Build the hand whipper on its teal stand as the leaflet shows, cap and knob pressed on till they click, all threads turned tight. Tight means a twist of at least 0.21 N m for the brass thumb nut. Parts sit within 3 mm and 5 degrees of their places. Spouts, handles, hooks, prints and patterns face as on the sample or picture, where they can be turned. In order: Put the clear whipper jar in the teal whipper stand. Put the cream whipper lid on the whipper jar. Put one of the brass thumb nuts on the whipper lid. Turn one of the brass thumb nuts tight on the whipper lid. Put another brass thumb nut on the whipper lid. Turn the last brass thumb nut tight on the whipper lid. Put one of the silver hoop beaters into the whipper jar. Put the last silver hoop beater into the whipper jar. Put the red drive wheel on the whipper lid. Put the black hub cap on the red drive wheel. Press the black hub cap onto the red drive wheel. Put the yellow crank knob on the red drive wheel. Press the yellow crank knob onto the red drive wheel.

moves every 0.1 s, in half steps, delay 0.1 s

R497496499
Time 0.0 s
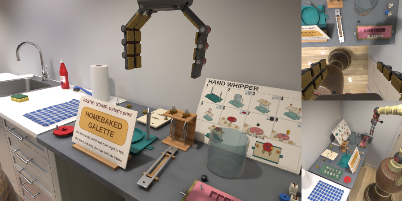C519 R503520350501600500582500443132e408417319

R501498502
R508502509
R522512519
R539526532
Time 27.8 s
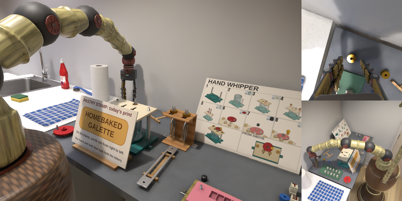C519 R466596541500600500597500477051e436492446

R499498496
hold
R501498497500506500500
R499502498500516500500
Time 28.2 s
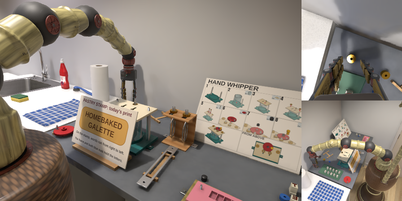C519 R466597542500600500597500476051e436492446

R499512498500524500500
R499526498500526500500
R499532498500520500500
R501532497
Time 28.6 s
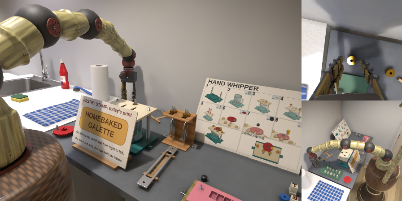C519 R466602542500600500592500461051e436496447

R499524496502502499460
R499514496503500501460
R499506496501500502460
R501500494500500500500
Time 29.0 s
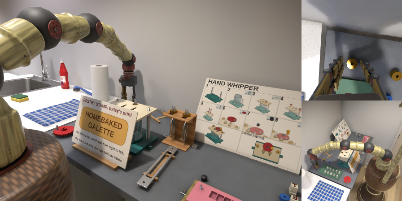C519 R465606542500600500592500460049e436498448

R501498497500500500460
R499496496500500500460
R499496496500500500465
hold
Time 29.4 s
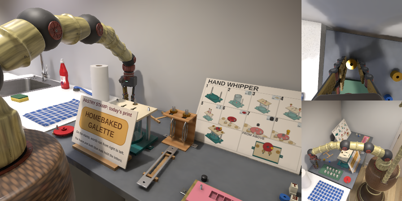C519 R466606542500600500592500460030e436499448

hold
hold
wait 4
R498494494
hold
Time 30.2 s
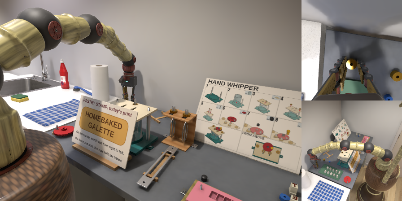C519 R465606542500600500592500460029e436498448

hold
hold
R502484496
R501472494500498500500
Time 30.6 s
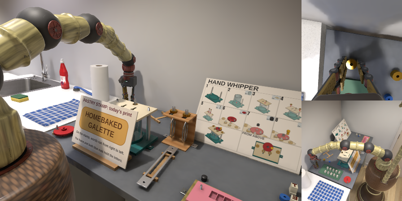C519 R465606542500600500592500460029e436498448

R500448486500488500500
R499432470500472500500
R497418446501446502500
R496416423501422502500
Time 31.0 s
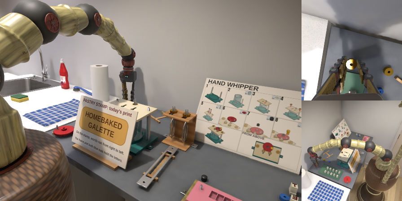C519 R465595537500600500598500478029e435485443

R494420407498406501500
R494426400498398501500
R492432399498394501500
R490436397498394501500
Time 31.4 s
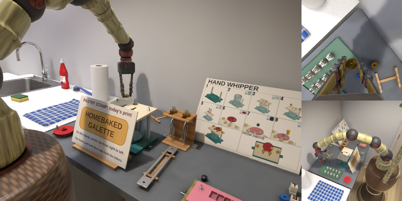C519 R464580518500600501590499545029e433462429

R489440396497394499500
R490440393497394499500
R490442393497394502500
R492444392497394502500
